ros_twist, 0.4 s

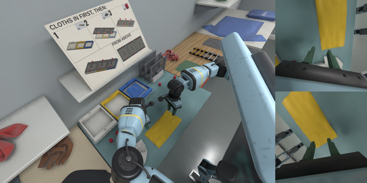R 464 -104 86, -10 14 -99, 92 -36 -15, 41. L 530 83 86, -19 -4 -98, -92 36 16, 40. Base. Camera 279 320 821, 50 -42 -76, -72 -69 -9

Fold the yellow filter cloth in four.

right_twist: {linear: {x: -0.066, y: 0.052, z: 0.010}, angular: {x: -0.02, y: -0.19, z: -0.62}}
right_gripper: {position: 0.044}
left_twist: {linear: {x: -0.014, y: -0.050, z: 0.010}, angular: {x: -0.18, y: -0.07, z: -0.58}}
left_gripper: {position: 0.044}
cmd_vel: {linear: {x: 0.000, y: 0.000}, angular: {z: 0.000}}
